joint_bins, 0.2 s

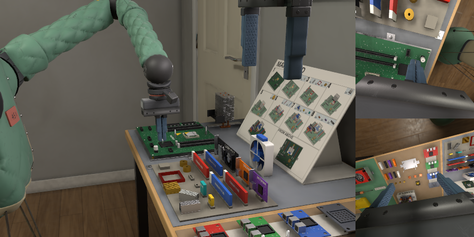R joints 0 112 19 106 -63 101 -158, 576 -591 363, 0 0 -100, 0 100 0, 110. L joints 119 32 -118 129 -78 63 -2, 559 29 58, 1 -6 -100, -100 0 -1, 2. Torso joints 501. Base. Camera 324 -1054 435, 25 93 -28, 97 -26 -2

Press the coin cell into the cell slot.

128 128 128 128 128 128 128 255 134 146 121 138 126 136 118 0 128 128 128 128
